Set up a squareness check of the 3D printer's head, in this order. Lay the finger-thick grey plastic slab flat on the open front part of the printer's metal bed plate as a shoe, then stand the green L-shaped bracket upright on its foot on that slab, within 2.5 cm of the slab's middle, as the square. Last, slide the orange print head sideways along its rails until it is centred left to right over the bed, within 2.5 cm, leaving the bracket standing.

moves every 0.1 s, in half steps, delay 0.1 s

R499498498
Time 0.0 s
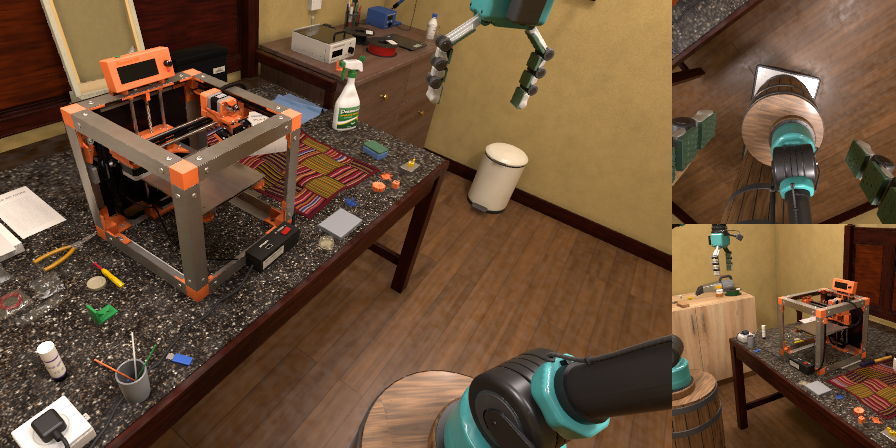C539 R556553391500600500599500514116

R497504503500502500500
R496516512500504500500
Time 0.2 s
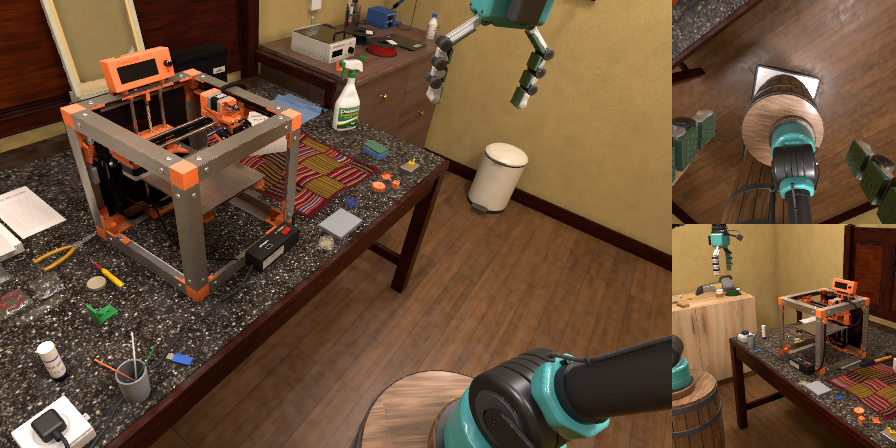C539 R556553391500600500599500513116

R493534528500506500500
R487552543498510501500
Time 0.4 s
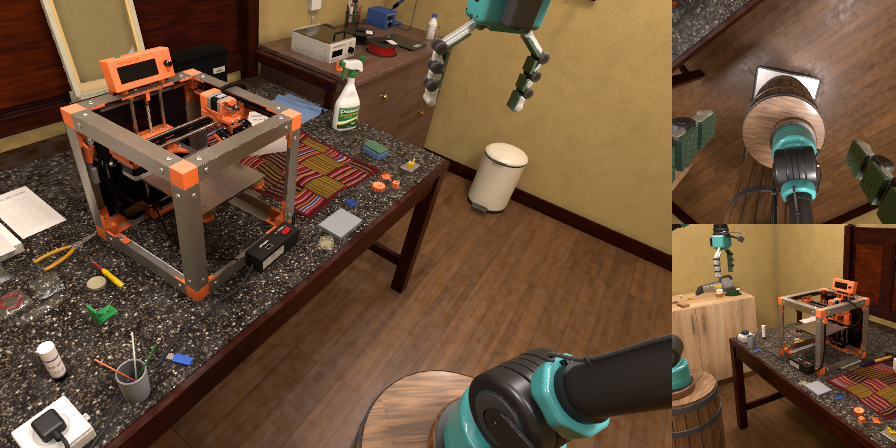C539 R556556393500600500599500512116

R481568555498514501500
R480576562500516500500
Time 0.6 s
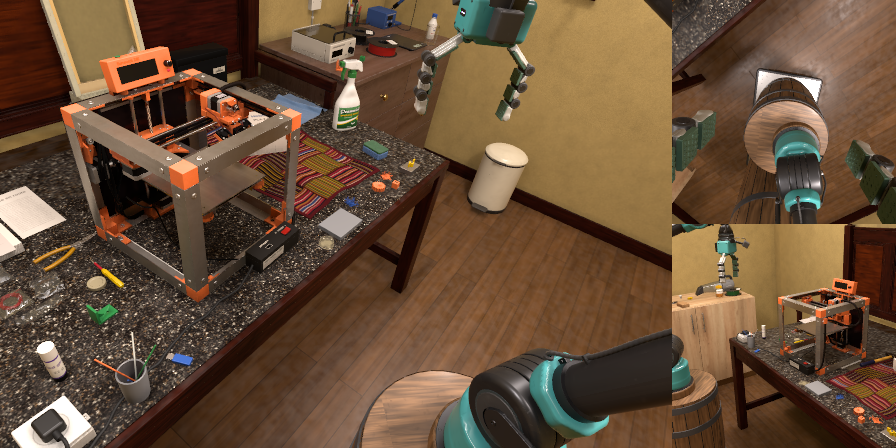C539 R554562399500600499600500507116

R480578564501514502500
R481578566499514503500
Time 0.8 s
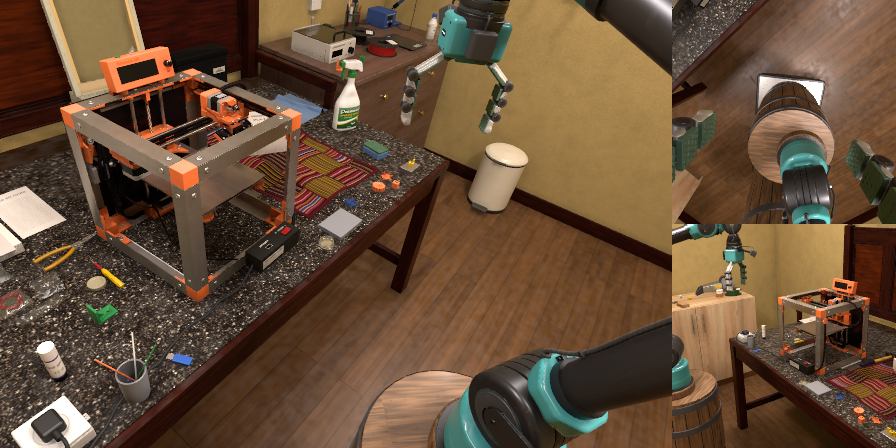C539 R552571405500600499600500502116

R481580566498516501500
R480580564500516500500
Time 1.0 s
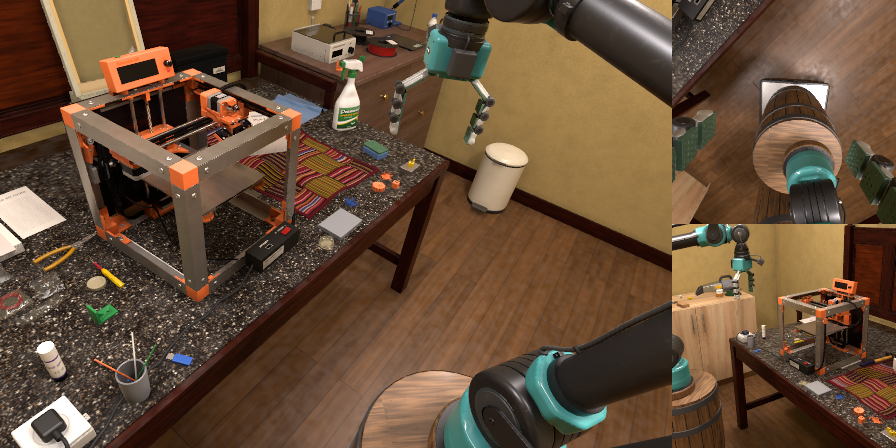C539 R550580413499600498600501496116

R480578564500516500500
R480578564500516500500
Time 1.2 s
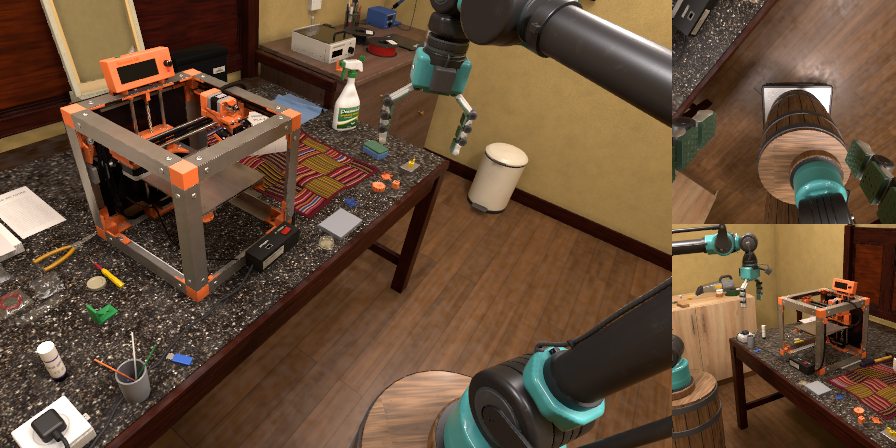C539 R548589420499600497600501490116

R480578564500516500500
R480578564501516502500
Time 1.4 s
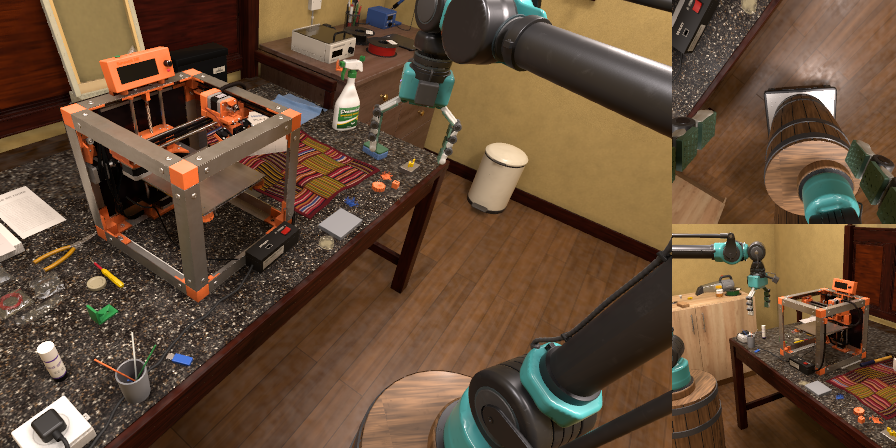C539 R546598427499600497599501484116

R480578564499516503500
R480578564498516501500
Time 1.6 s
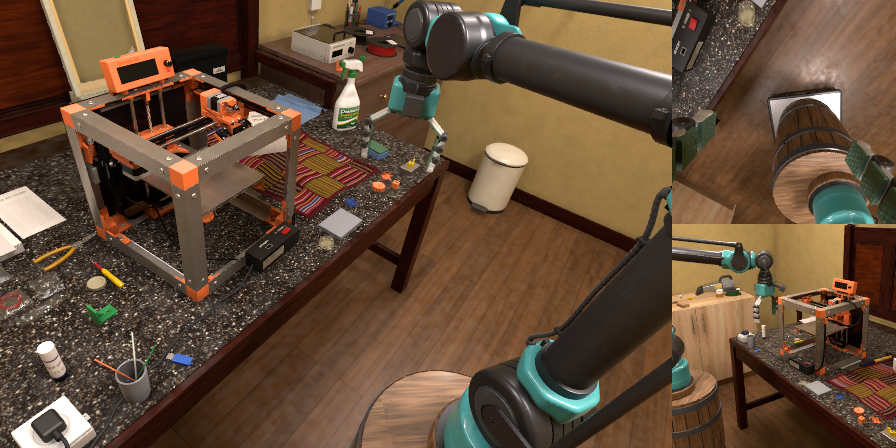C539 R544606434498600497598502478116

R480578564500514500500
R480580564500514500500
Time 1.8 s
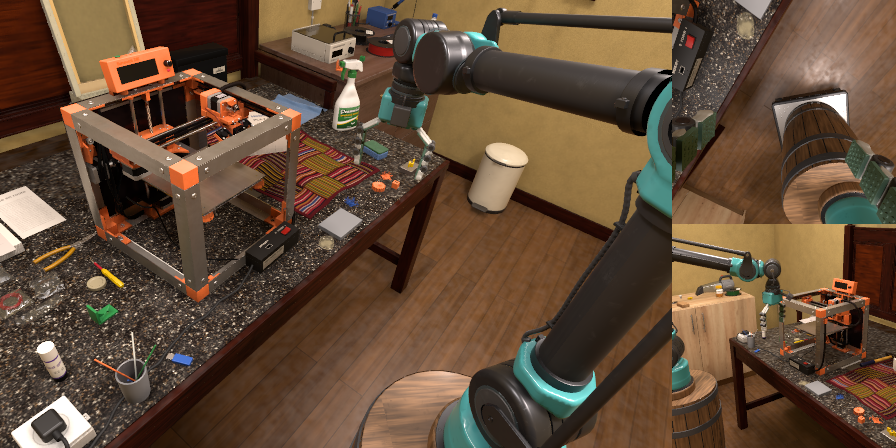C539 R542613439497600496596501474116

R480578564498516501500
R480578564498516501500
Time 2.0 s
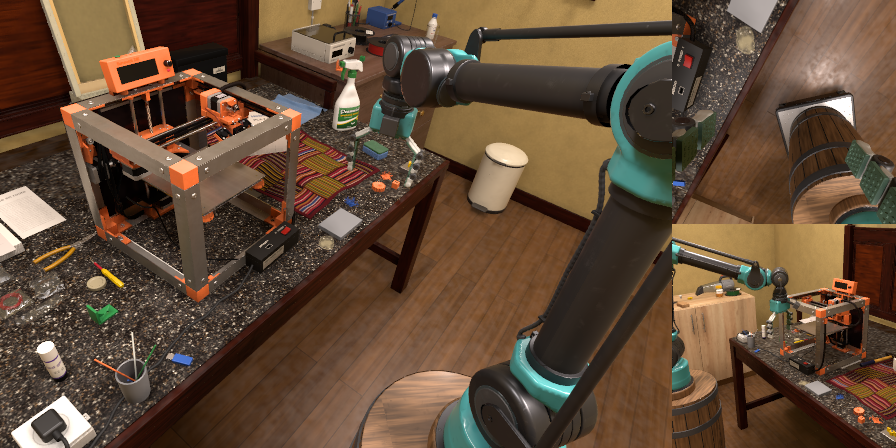C539 R540622446497600496595501469116

R480578564500516500500
R480578564500516500500
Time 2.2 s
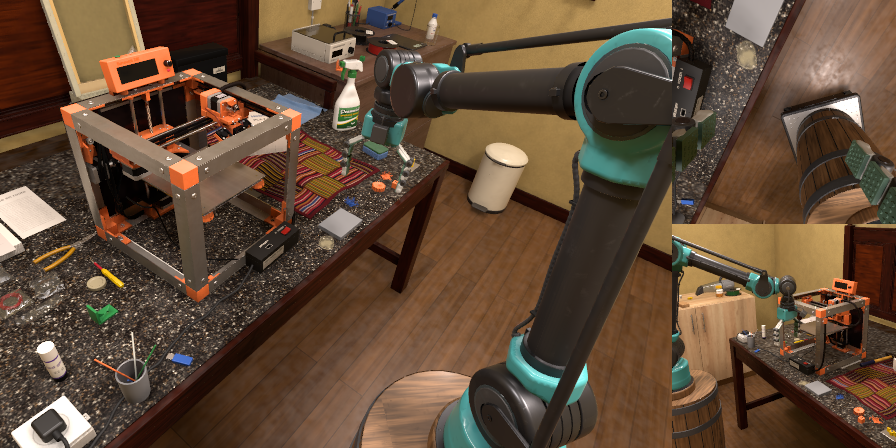C539 R537633455497600495592501462116

R480578564498516501500
R480578562498516501500
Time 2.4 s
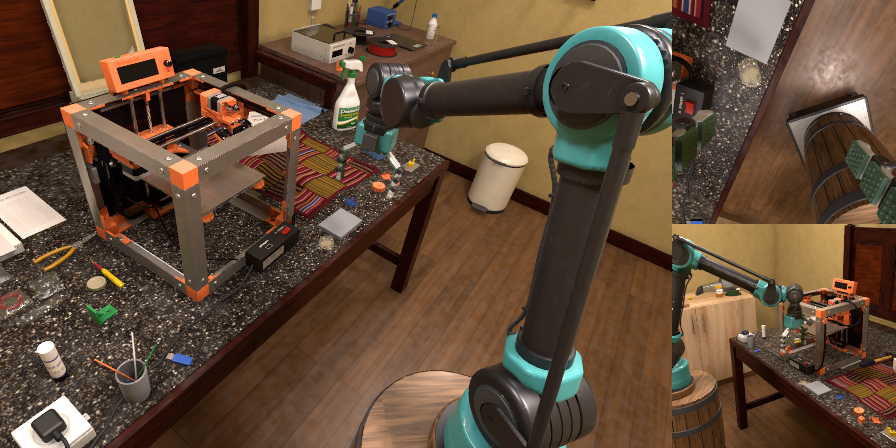C539 R536639460497600495590501457116

R478580563500514500500
R478580563500514500500
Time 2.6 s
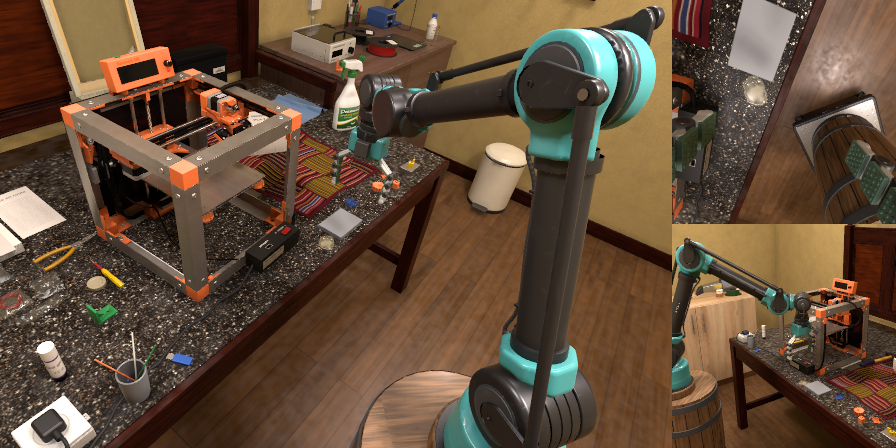C539 R533650469496600494587500451116

R479576560498516501500
R479570554498514501500
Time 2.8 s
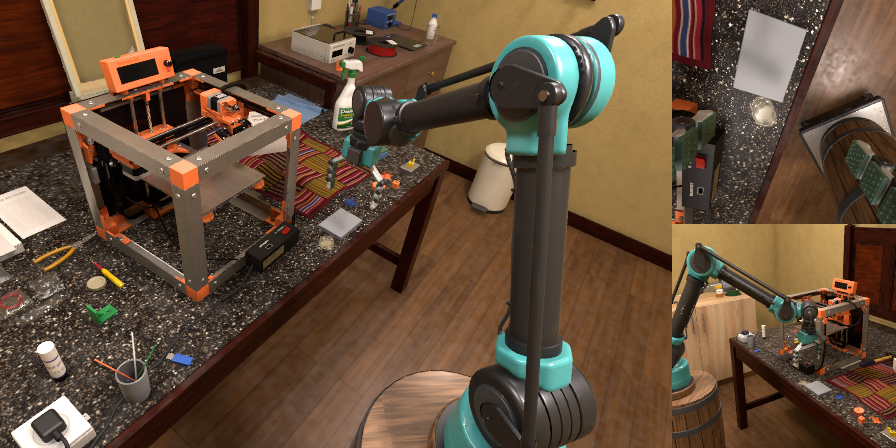C539 R531659476496600493584500446116

R483556542500510500500
R489538529500508500500
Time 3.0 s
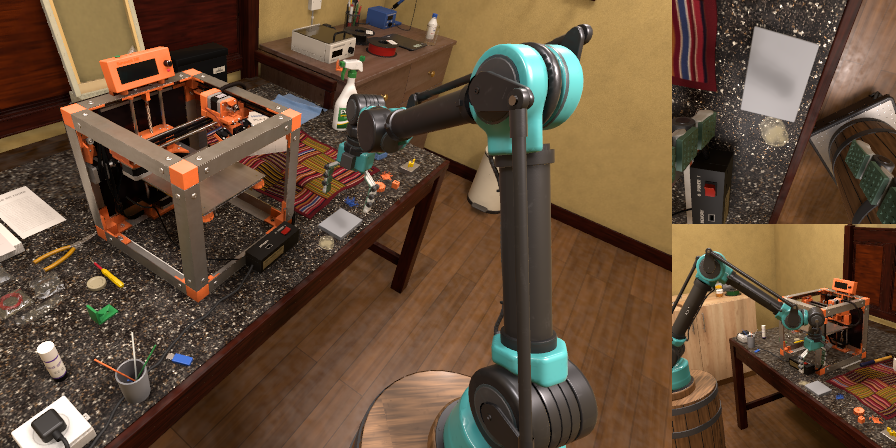C539 R528667481495600493582499442116

R495518515
hold
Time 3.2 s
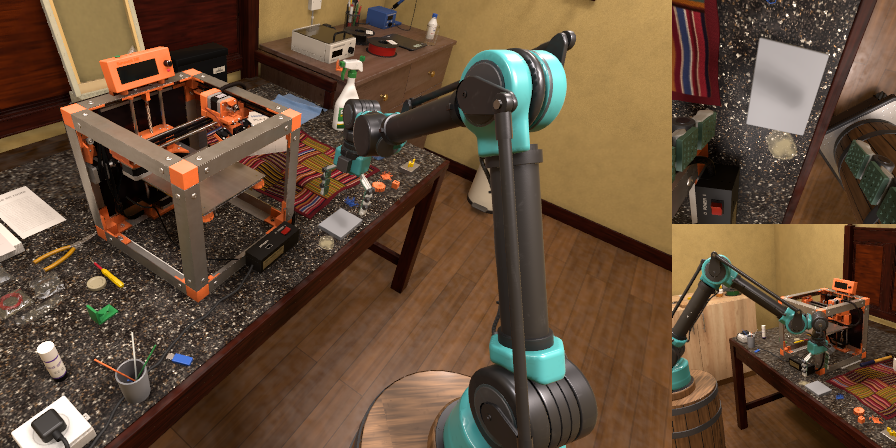C539 R527671484495600492580499440116

hold
hold
hold
